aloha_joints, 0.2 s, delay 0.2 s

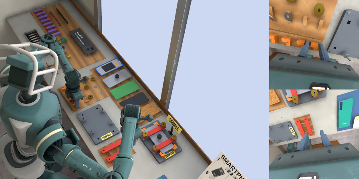R joints 123 73 -103 121 -72 101 -130, 353 -311 181, 1 -1 -100, -2 -100 1, 40. L joints 77 41 -87 137 79 -94 94, 285 121 20, 1 1 -100, -1 -100 -1, 33. Torso joints 366. Base. Camera -154 -991 1545, 39 51 -77, 84 -55 5
[1.350, 0.724, -1.519, 2.389, 1.383, -1.635, 1.649, 0.30, 2.154, 1.266, -1.798, 2.112, -1.261, 1.767, -2.270, 0.37, 0.366, 0.000, 0.000, 0.000]

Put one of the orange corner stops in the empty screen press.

[1.345, 0.724, -1.523, 2.385, 1.376, -1.631, 1.644, 0.18, 2.154, 1.266, -1.798, 2.112, -1.261, 1.767, -2.270, 0.37, 0.366, 0.000, 0.000, 0.000]
